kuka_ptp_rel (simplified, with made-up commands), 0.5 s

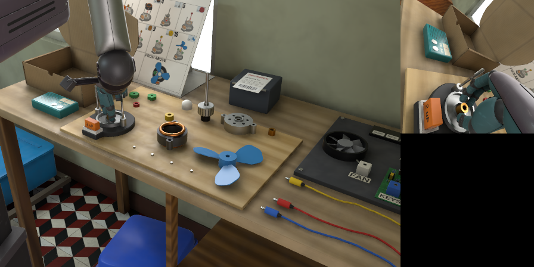R joints 3 90 -11 100 -34 -63 -2, 470 -1 46, 20 3 -98, 83 53 18, 18, tips 15 30 124, 24 63 125, 6 63 125, -10 43 56, -22 41 51. Torso joints 935. Base. Camera -455 -411 583, 84 16 -51, 20 -98 3

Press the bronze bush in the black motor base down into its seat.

PTP_REL {A1 -0.21, A2 -2.55, A3 0.91, A4 1.76, A5 1.53, A6 3.67, A7 2.47}
GRIP(19.3)
SET_index({index_x -1.0, index_y 0.8, index_z 0.0})
SET_ring({ring_x 0.2, ring_y -0.6, ring_z 4.8})
SET_little({little_x 0.2, little_y -0.4, little_z 4.3})
